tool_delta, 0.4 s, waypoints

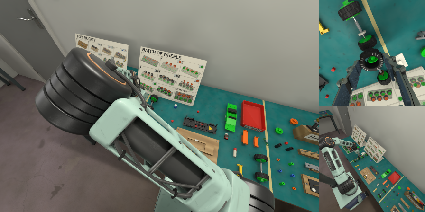R -93 654 444, 12 97 20, -86 1 51, 54. Base. Camera 767, 0 82 57, 100 0 0

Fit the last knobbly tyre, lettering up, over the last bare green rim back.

R577628480494500478491 B500500500
